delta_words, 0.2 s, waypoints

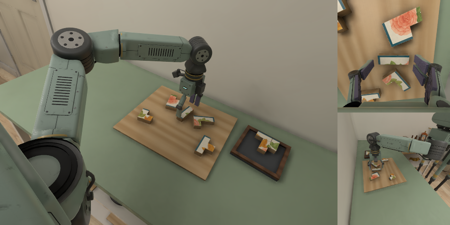R 121 532 608, 0 100 1, 64 0 77, 96. Base. Camera 581, 6 68 73, 100 -9 0

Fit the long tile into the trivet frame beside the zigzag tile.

R left 1 down 10 tipnear 1 B500500500
